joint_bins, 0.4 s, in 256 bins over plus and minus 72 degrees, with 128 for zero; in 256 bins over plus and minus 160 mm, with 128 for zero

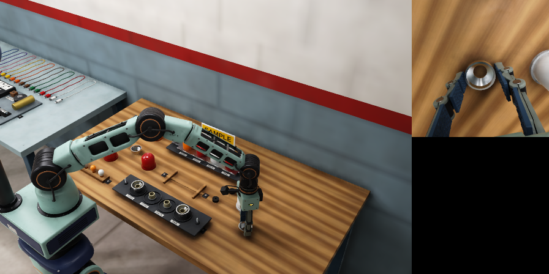R joints 42 63 -18 61 19 59 -16, 437 -502 32, 0 0 -100, 71 71 0, 53. Torso joints 439. Base. Camera -475 -1001 1190, 65 48 -59, 59 -81 -1

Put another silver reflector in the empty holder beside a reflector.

127 124 128 131 128 128 128 87 128 128 128 128
